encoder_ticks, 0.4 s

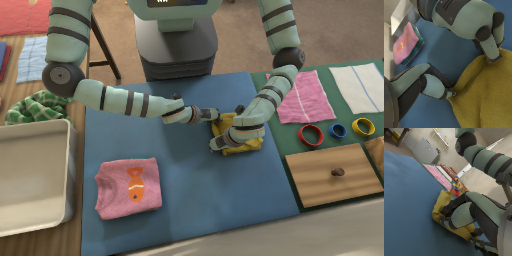R joints 71 33 -89 95 94 -17 -20, 400 91 27, -1 33 -95, 6 94 33, 3, tips 12 29 105, 21 43 105, 4 46 106. L joints 55 30 -45 82 93 -98 -8, 506 95 28, -1 33 -94, -7 94 33, 1, tips 12 -29 105, 17 -43 106, 3 -42 106. Torso joints 239. Base. Camera 681 -76 681, -37 11 -92, 16 98 6
2859,2423,1039,3129,3117,1853,1826,3,12,29,105,21,43,105,4,46,106,2673,2390,1535,2983,3111,935,1956,1,12,-29,105,17,-43,106,3,-42,106,239,0,0,2048

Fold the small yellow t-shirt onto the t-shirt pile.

2909,2426,1026,3157,3042,1833,1958,0,15,51,96,17,29,99,4,37,101,2678,2415,1552,3008,3153,924,1961,0,16,-55,95,16,-27,99,4,-35,102,240,0,0,2048
